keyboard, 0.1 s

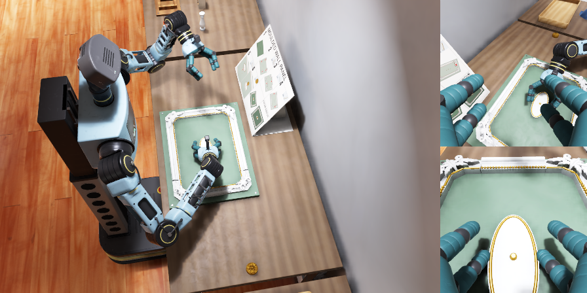R -50 1435 891, -13 58 81, 99 0 16, 71, tips 19 -43 131, 19 44 131, -19 34 132, -19 -35 131. L -43 1138 1046, 54 53 -66, -77 0 -64, 63, tips 19 40 131, 19 -39 131, -19 -39 131, -19 39 131. Base. Camera 1486, 1 85 53, 100 -1 0

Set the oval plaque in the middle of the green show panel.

R> f1 x1 L> x1
